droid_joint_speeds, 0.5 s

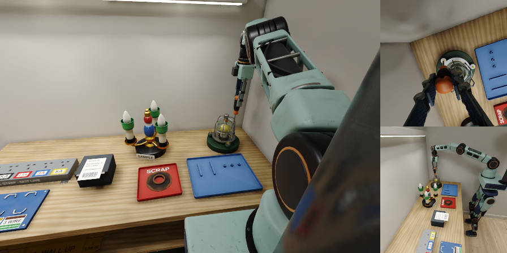R joints 9 67 -20 33 18 80 72, 706 -177 239, 2 0 -100, -100 4 -2, 31. Torso joints 454. Base. Camera -87 187 580, 85 -13 -51, -14 -99 2

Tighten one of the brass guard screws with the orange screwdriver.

[0.09, 0.04, 0.29, -0.12, -0.28, 0.05, -2.14, 1.00, 0.000, 0.000, 0.000, 0.000]
